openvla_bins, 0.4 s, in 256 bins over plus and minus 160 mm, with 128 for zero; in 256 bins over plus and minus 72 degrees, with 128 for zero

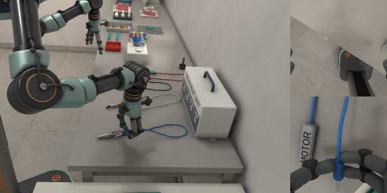R -62 132 924, -13 86 49, 62 46 -64, 7, tips 0 -13 129, 12 10 130, -12 12 130. L -269 -268 1388, -8 85 53, 55 48 -68, 126, tips 0 75 145, 12 -74 147, -12 -74 147. Base. Camera 655, 8 -85 -53

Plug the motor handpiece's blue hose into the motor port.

150 109 151 131 84 101 0 128 128 128 128 128 128 128 128 128 128 128 128 128 128 128 255 128 128 128 128 128 128 128 128 128 128 128 128
